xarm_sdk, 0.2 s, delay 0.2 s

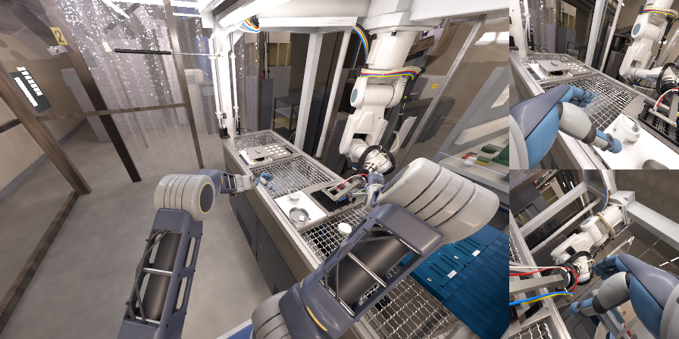R 455 -725 189, 38 -55 -74, 43 -61 67, 66, tips 13 0 104, 18 78 105, 4 79 105, -10 79 102. L 687 -386 143, -37 -80 -46, -91 42 0, 81, tips 12 9 104, 18 -88 105, 4 -88 105, -10 -88 102. Camera 142 -38 659, 75 -35 -56, -42 -91 0
right.set_servo_cartesian([454.5, -725.2, 189.5, 138.1, 0.2, 35.0])
right.set_gripper_position(697)
right.move_thumb(12.9, -0.1, 104.2)
right.move_index(17.6, 78.5, 105.1)
right.move_middle(3.5, 78.7, 105.3)
right.move_ring(-10.2, 79.0, 102.1)
left.set_servo_cartesian([686.9, -386.0, 142.9, 179.6, -62.3, -114.5])
left.set_gripper_position(850)
left.move_thumb(12.4, 8.6, 103.5)
left.move_index(17.8, -87.6, 104.7)
left.move_middle(3.7, -87.8, 105.3)
left.move_ring(-10.5, -87.9, 102.1)

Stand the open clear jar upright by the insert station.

finish()
